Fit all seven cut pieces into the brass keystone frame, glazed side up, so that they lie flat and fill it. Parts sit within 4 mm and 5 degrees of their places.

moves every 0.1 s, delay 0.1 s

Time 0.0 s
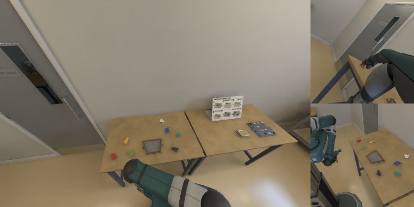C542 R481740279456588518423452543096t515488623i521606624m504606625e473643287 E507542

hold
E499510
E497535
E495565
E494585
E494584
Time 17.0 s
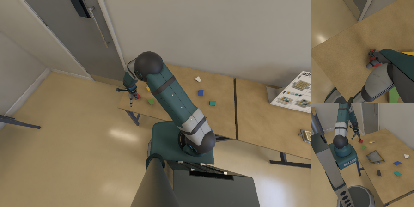C566 R454694341495580440506560580096t515488623i525635606m504609625e495564311 E505566

R507487530500530500500
R509491538500536500500
R510496543500539500500
R511498545500540500500
R513501547500539500500
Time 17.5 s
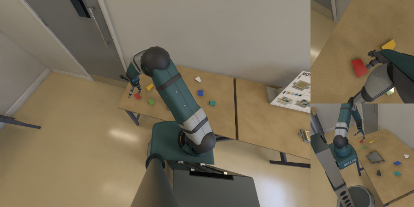C566 R456688359464580452548560564096t515488623i525635606m504608625e501563316 E505566

R515503548500539500500
R517506548500538500500
R516506544501535500500
R513506533501526500500
R508504520501516500500
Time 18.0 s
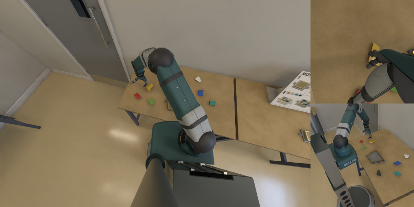C566 R463690384442580486578560518096t515488623i525635606m504608625e506572325 E505566

R504502508
hold
R500500500500500500500
hold
R500500500
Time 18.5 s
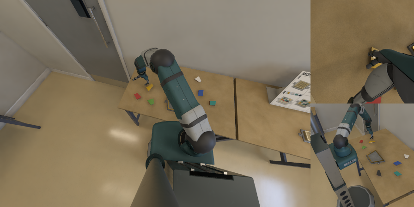C566 R465691390440580495580560507096t515488623i525635606m504608625e507575328 E505566

hold
hold
R500502500
R500506501
R501511501
R502513499500499500500
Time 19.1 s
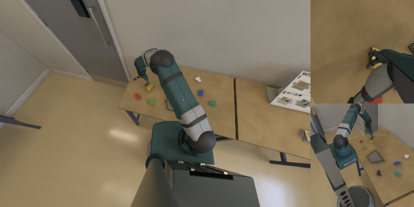C566 R465692390440580494580560507096t515488623i525635606m504608625e507575328 E505566

R505510494500497500500
R508507488500494500500
R512503480500488500500
R516500473500482500500m500501500
R520499470500479500500
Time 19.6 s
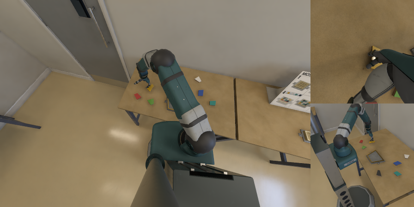C566 R469696384441580487578560518096t515488623i525635606m504607625e508575328 E505566

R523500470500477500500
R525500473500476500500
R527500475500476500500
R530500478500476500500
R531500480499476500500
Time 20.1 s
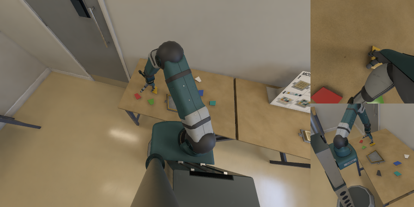C566 R481696369450580466565560546096t515488623i525635606m504608625e513565325 E505566

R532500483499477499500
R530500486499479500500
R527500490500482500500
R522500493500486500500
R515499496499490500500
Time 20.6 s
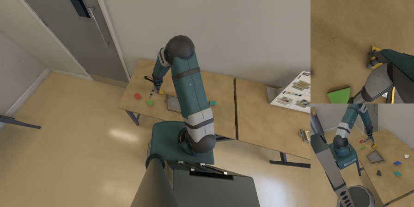C566 R498696360469580449541560569096t515488623i525635606m504608625e520560325 E505566

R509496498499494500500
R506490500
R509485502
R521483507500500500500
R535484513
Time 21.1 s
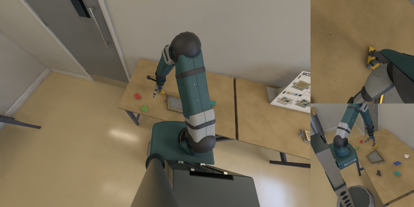C566 R504692360473580446536560571096t515488623i525635606m504608625e524557324 E505566

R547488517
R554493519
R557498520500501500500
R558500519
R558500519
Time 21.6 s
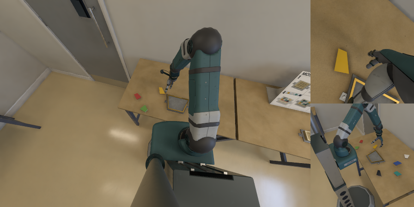C566 R531687369472580447537560571096t515488623i525635606m504608625e539555325 E505566

R557500520500499500500
R558500520500498500500
R558500519500497500500
R559500519500497500500
R558500519500497500500
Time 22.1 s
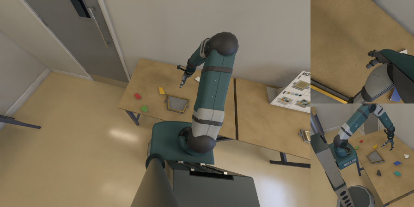C566 R561687379474580445535561572096t515488623i525635606m504608625e556560328 E505566

R558500519501497500500
R559500520501496500500
R559501519500495500500
R558502518500495500500
R553505517501495500500
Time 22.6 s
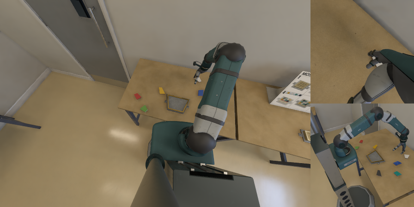C566 R593688389478579443529561574096t515488623i525635606m504608625e572571331 E505566

R546507515501495500500
R534507510501496500500
R522505507
R510502503501499500500
R503501501
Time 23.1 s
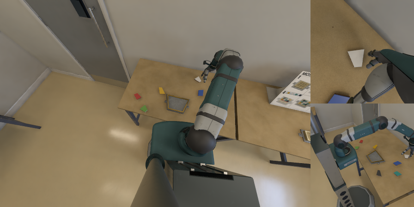C566 R612690394481580443525560576096t515488623i525635606m504608625e582586333 E505566

R500500500
R500500500500500500500
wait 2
R499503500
R499506500
R499511500
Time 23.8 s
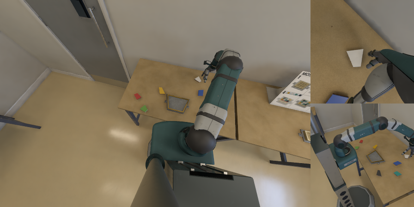C566 R612691394482580443524560576096t515488623i525635606m504608625e583587333 E505566

R498513500
R494511499500502500500
R488507498500505500500
R481503496500511500500
R475500496500517500500
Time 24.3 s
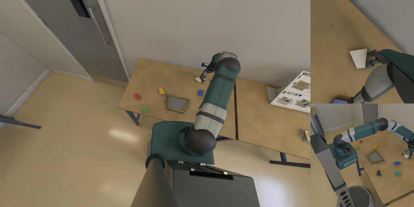C566 R610696394480580443526560575096t515488623i525635606m504608625e582589334 E505566

R471499497500521500500
R469500500500523500500
R469500502500524500500
R469500505500524500500
R470500507500524500500
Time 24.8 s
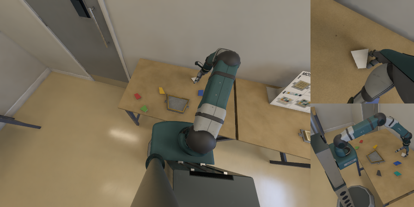C566 R594696394460580455553560560096t515488623i525635606m504608625e576581334 E505566

R472500510500523500500
R475500511500521500500
R479500510500518500500
R485499508500514500500
R490498506500509500500
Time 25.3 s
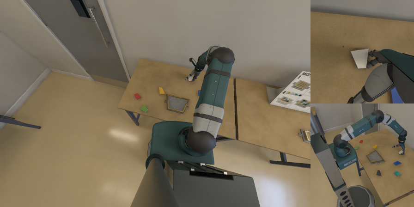C566 R579696400446580474572560535096t515488623i525635606m504608625e569579336 E505566

R496494503500505500500
R500488500
R501479499
R501473499
R501475500
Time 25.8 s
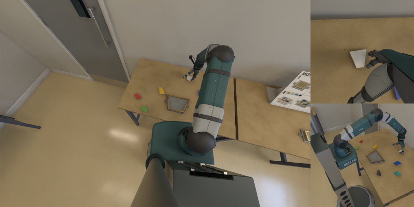C566 R577691401444580479575560528096t515488623i525635606m504608625e567576335 E505566

R501482500
R500491500
hold
hold
hold
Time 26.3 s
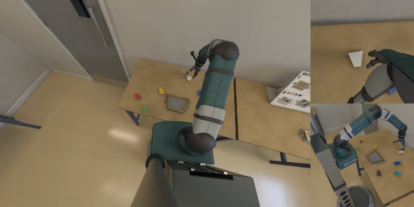C566 R577683401444580479575560528096t515488623i525635606m504608625e566571333 E505566

B495500500
B483500500
B468500500
B457500500
B456500500
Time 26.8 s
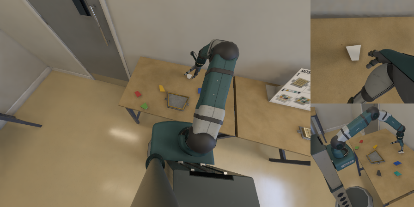C566 R577684401444580478575560528096t515488623i525635606m504608625e567571335 E505566

B467500500
B484500500
hold
hold
hold
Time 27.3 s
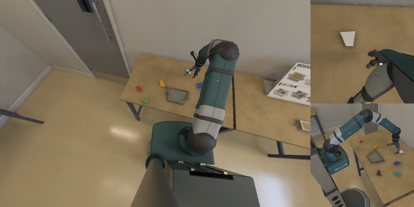C566 R577683401444580479575560528096t515488623i525635606m504608625e566571333 E505566

hold
hold
hold
hold
hold
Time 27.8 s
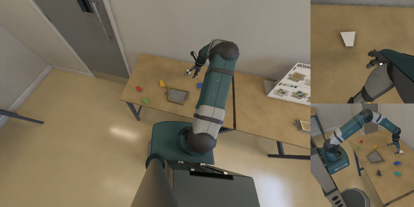C566 R577684401444580479575560528096t515488623i525635606m504608625e566571333 E505566

R508501493500497500500
R517504485500494500500
R531507473500489500500
R542510463500485500500
R548511459500484500500
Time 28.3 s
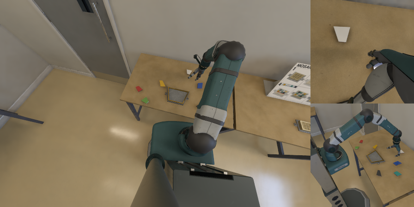C566 R586686393447580472571560537096t515488623i525635606m504608625e571569331 E505566

R548511460500485500500
R537509469500488500500
R524506479500491500500
R512503490
hold
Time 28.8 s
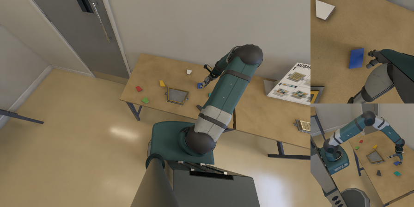C566 R605690376454580461561560552096t515488623i525635606m504608625e582568325 E505566

hold
hold
R499503500
R500507500
R499512501
R498514501
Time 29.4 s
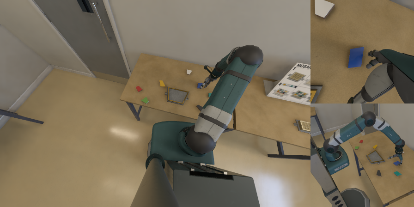C566 R605691376454580461561560552096t515488623i525635606m504608625e583569325 E505566

R493511502500502500500
R488506504500506500500
R482503507500513500500
R477501510500518500500
R476500512500521500500
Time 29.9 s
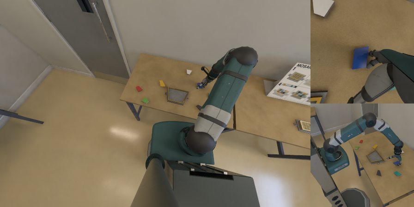C566 R601696378450580466566560545096t515488623i525635606m504608625e582572327 E505566

R478499512500520500500
R483499511500517500500
R488499509500513500500
R493497506500508500500
R497493501
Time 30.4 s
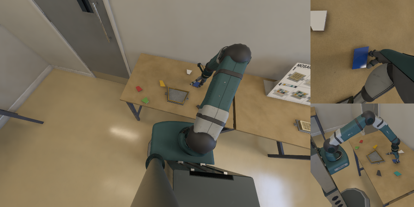C566 R590696384442580483577560522096t515488623i525635606m504608625e576571329 E505566

R500488491500496500500
R500484480500490500500
R500483466500481500500
R499486454500472500500
R500491447500467500500
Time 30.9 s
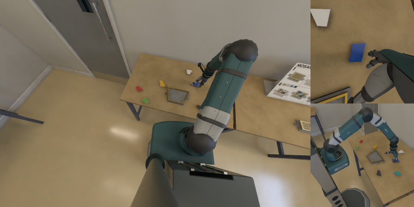C566 R589690377445580477574560531096t515488623i525635606m504608625e575563325 E505566

R501496444499466500500
R503499445499466500500
R504500446499466500500
R505500448499466500500
R505501450499466500500
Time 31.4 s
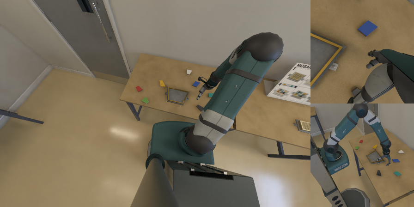C566 R591688347468580450543560568096t515488623i525635606m504608625e577551314 E505566

R505503453499468500500
R505504459499471500500
R504503470499478500500
R503502480499485500500
R502502490
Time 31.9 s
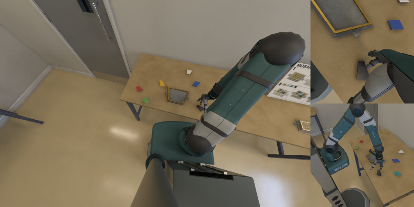C566 R595689324498580440503560580096t515488623i525635606m504608625e580547307 E505566

R501501497500498500500
hold
hold
hold
R498501495
R496503489500501500500
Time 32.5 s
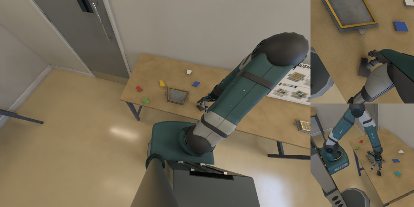C566 R595689322502580440497560580096t515488623i525635606m504608625e581547306 E505566

R493505481500503500500
R492507476500504500500
R493510478500503500500
R495513485
R501512494
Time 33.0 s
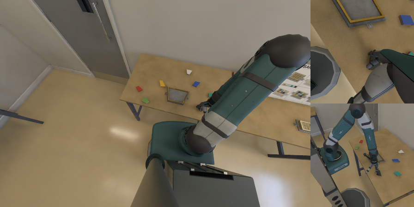C566 R592693312500580440501560580096t515488623i525635606m504608625e583547305 E505566

R507509501500497500500
R514504505500490500500
R520501507500484500500
R525500509500478500500
R528500511500473500500
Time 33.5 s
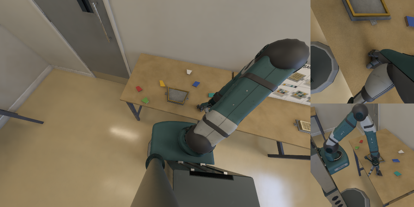C566 R599696313509580441488560579096t515488623i525635606m504608625e587551307 E505566

R528500515500471500500m500499500
R527500518500471500500
R525500520500470500500
R523500522500470500500
R520500525500471500500m500501500
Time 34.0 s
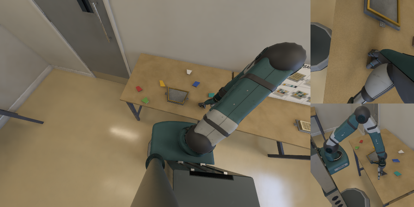C566 R614696322538580453449560561096t515488623i525635606m504607625e590554308 E505566

R517500527500471500500
R514500529500470500500m500502500
R510500530501471500500
R507500531501471500500m499502500
R504500531500471500500
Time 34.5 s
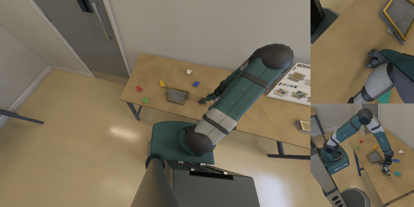C566 R622696338556580479425560527096t515488623i525635606m504609625e590559312 E505566

R501500531500471500500m499500500
R498500531501472500500
R495500528501474500500m500499499
R494500524501477500500m501499499
R495499517501484500500m501499500
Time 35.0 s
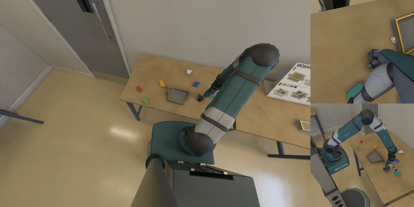C566 R622696355559580509421560487096t515488623i525635606m504608625e586562318 E505566

R497498510500491500500
R501493504
R505488502500503500500m500501500
R515483503500513500500
R526482506500523500500
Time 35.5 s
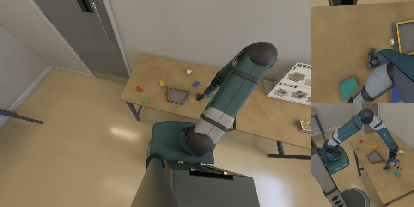C566 R622693359558580514422560481096t515488623i525635606m505608625e585562319 E505566

R534487509500531500500
R537494511500535500500
R536501512500535500500
R532505512500532500500
R523506509501524499500
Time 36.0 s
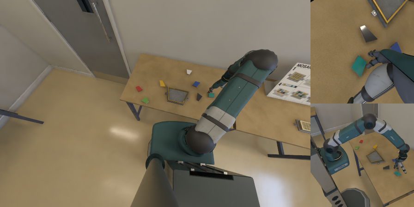C566 R640689363556580480424560526096t515488623i525635606m505608625e592568318 E505566

R514505506501515499500
R506503503501507500500
R502501501500502500500
hold
hold
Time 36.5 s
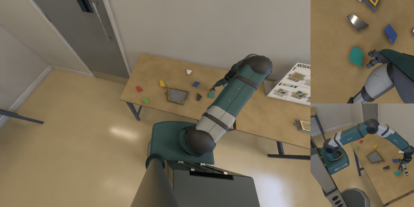C566 R645691364552580469431560540096t515488623i525635606m505608625e596575320 E505566

hold
R500503500
R500507500
R500511499
R500513497
R500510492
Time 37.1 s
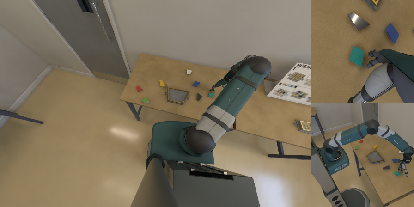C566 R645693364552580469431560540096t515488623i525635606m505608625e596577320 E505566

R500506486
R501502479
R501501473
R501500470500504500500
R500500468500509500500
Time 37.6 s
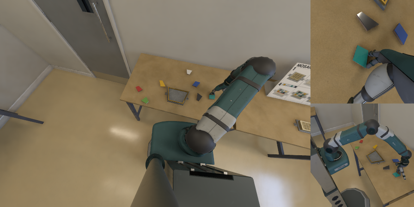C566 R645696356552580469431560540096t515488623i525635606m505608625e598574317 E505566

R498499467500518500500
R495500466500525500500
R492500466500530500500
R489500467500531500500
R485500469500531500500
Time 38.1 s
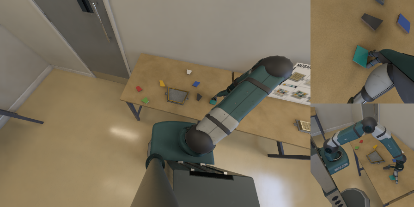C566 R643696338538580454450560562096t515488623i525635606m505608625e600567310 E505566

R481499470500531501500
R478499473499531501500
R475500475500532501500
R472500479500532500500
R470500482500531500500
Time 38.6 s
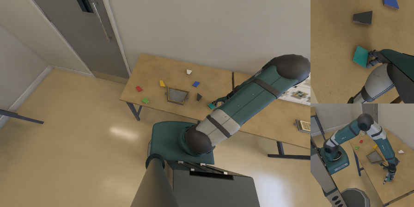C566 R631696322507580440491560579096t515488623i525635606m504608625e600560304 E505566

R468500486500531500500
R467500489500531500500
R467500493500530501500
R468500496500528501500
R470500500500527501500
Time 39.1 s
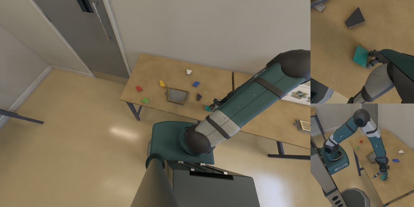C566 R615696316477580445532560574096t515488623i525635606m504608625e596554301 E505566

R471500503500526500500
R472500506500525500500
R473500507500524501500
R476500509500523500500
R480500509500520500500
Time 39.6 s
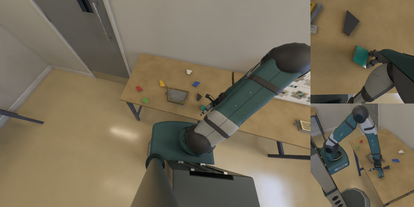C566 R597696318452580464564560548096t515488623i525635606m504608625e590552304 E505566

R485500508500516500500
R489499506500512500500
R494495504500507500500
R498489501
R500480499500501500500
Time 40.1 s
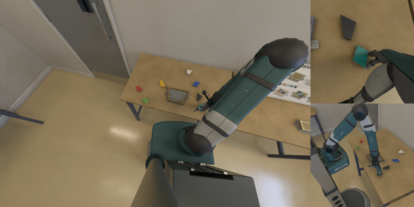C566 R590696322444580478574560530096t515488623i525635606m505608625e586550307 E505566

R501473499
R501475499
R501481500
R500490500
R500496500
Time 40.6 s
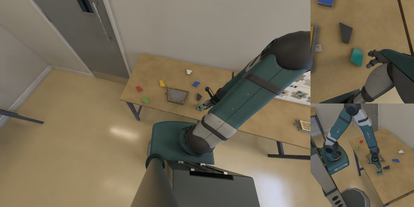C566 R590684322444580479575560529096t515488623i525635606m505608625e580542299 E505566

hold
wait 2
Ri499498501m500499500
Ri497492506m499483500
Ri493482512m500452486
Ri492480513m501440462
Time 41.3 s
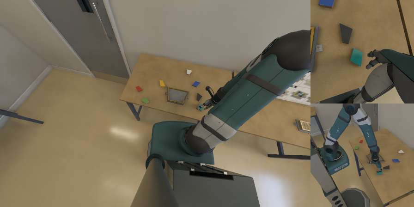C566 R590683322444580479575560529096t515488623i523631609m504599625e579541299 E505566

Ri493479512m502455453
Ri497485507m502480462
Ri499491504
hold
hold
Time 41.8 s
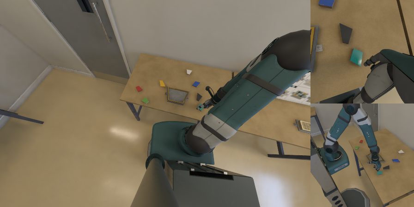C566 R590683322444580479575560529072t515488623i516606623m506544575e579541299 E505566

hold
R494501506501496499500t500505502i500498501
R486503514502491498500t500510503i500494502m500500498
R475505525504485497500t500505501i500499500m499500500
R466506533507479495500t500506501i500496501m500500499
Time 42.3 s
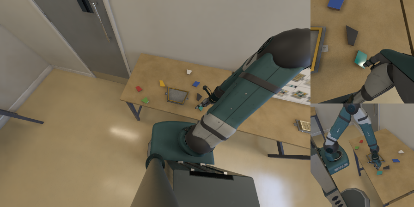C566 R586684326447582476573558537065t515494625i516602625m506544574e577541301 E505566

R459507539509476494500t500496499i499500500m500500501
R456507541510476495500
R455507542510477495500
R455507542510477496500
R455508542511479496500
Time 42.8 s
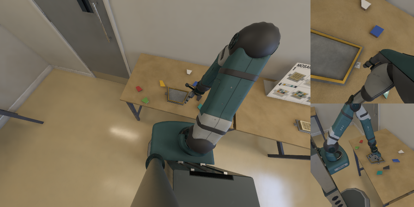C566 R566688346467590471554543572066t515491624i515601625m506544574e564544312 E505566

R454508541511480497500
R454508541511481497500
R454508541511482497500
R455508540512483498500
R455508540512484498500
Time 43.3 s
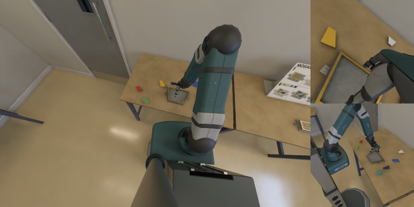C566 R547692366481596478529527592067t515491624i515602625m506544574e550551322 E505566

R455508540512485498500
R456508539511486499500
R458508538511487499500
R461507536511489499500
R470505527509492499500
